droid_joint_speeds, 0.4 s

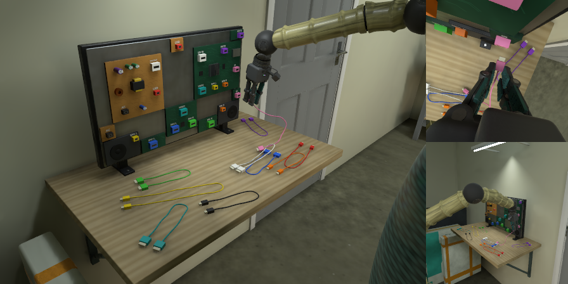R joints 129 33 38 80 -57 -59 23, 920 -299 155, 23 2 -97, 11 -99 0, 16. Torso joints 550. Camera 14 575 589, 71 -54 -45, -60 -80 1

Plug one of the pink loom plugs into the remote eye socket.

[0.00, 0.00, 0.00, 0.00, 0.00, 0.00, 0.00, 1.00, 0.000]
